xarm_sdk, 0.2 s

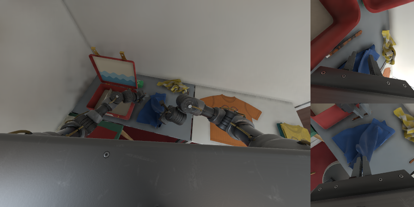R 396 -30 150, 41 29 -87, 79 -59 17, 5. L 583 111 58, 49 -49 -73, 32 -67 67, 36. Base. Head 3 61. Camera 114 3 803, 48 3 -87, 5 -100 0
right.set_servo_cartesian([396.0, -30.1, 150.2, 168.6, -28.0, 58.9])
right.set_gripper_position(36)
left.set_servo_cartesian([583.3, 111.1, 57.7, 137.5, -9.8, 34.5])
left.set_gripper_position(278)
base.move(0.0, 0.0, 0.0)
head.move(3.1, 61.1)

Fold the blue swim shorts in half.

right.set_servo_cartesian([396.6, -30.0, 149.8, 168.6, -27.9, 58.9])
right.set_gripper_position(50)
left.set_servo_cartesian([579.5, 108.6, 49.9, 132.2, -3.3, 38.6])
base.move(0.2, 0.0, 0.0)
